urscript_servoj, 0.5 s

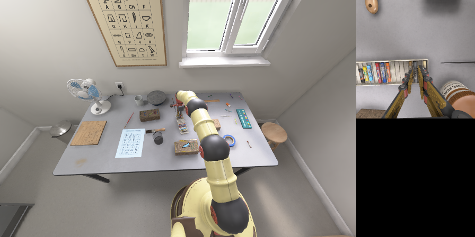R joints -10 63 18 46 0 53 89, 806 133 35, 0 0 -100, 98 18 -1, 15. Torso joints 249. Base. Head -3 53. Camera 57 190 992, 60 -3 -80, -5 -100 0
servoj([-0.1684, 1.1012, 0.3183, 0.7976, 0.0008, 0.9221, 1.5549])
rq_move(226)
set_torso([0.249])
set_base([0.000, 0.000, 0.0000])
set_head([-0.0499, 0.9211])

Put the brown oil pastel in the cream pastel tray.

servoj([-0.1348, 0.9936, 0.3593, 0.8904, 0.0108, 0.8967, 1.4889])
rq_move(197)
